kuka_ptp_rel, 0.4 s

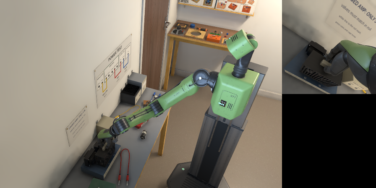R joints 26 36 78 -90 65, 533 -519 158, 2 1 -100, 22 -97 -1, 11, tips 15 32 124, 23 58 125, 6 58 125, -10 43 56. Torso joints 773. Base. Camera 1217 124 1300, -67 -40 -63, -55 84 4

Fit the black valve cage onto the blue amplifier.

PTP_REL {A1 0.04, A2 -0.05, A3 0.00, A4 -0.03, A5 -0.03}
GRIP(26.9)
SET_thumb({thumb_x 0.1, thumb_y -8.9, thumb_z 0.2})
SET_index({index_x 0.0, index_y 10.3, index_z -0.1})
SET_middle({middle_x 0.1, middle_y 10.3, middle_z 0.1})
SET_ring({ring_x 0.0, ring_y -0.6, ring_z 2.7})
SET_base({forward -0.1, left 0.0, turn_left -0.05})
